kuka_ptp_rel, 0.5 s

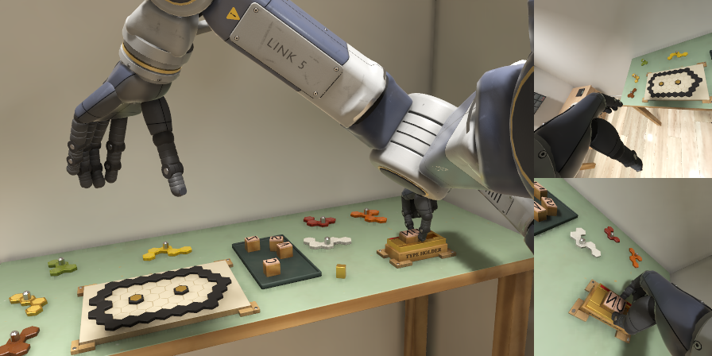R joints 73 11 -34 106 4 -77 2, 390 -474 915, -1 -2 -100, 77 -64 0, 14, tips 17 26 124, 16 65 125, 7 45 62, -10 43 56, -22 42 51. L joints -50 78 54 101 -58 -98 -34, 526 138 1180, 0 0 -100, -100 0 0, 96, tips 15 12 123, 21 -106 124, 4 -106 125, -13 -107 122, -28 -104 102. Torso joints 658. Base. Camera 112 488 1322, 54 -79 -27, -83 -55 -5

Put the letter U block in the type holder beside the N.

R: PTP_REL {A1 0.00, A2 -0.02, A3 0.03, A4 -0.17, A5 0.01, A6 0.19, A7 -0.04}
R: GRIP(17.9)
R: SET_thumb({thumb_x -1.7, thumb_y -24.7, thumb_z 6.1})
R: SET_index({index_x -3.9, index_y 24.7, index_z 7.5})
L: PTP_REL {A1 -0.03, A2 0.00, A3 -0.01, A4 0.05, A5 -0.01, A6 -0.02, A7 -0.02}
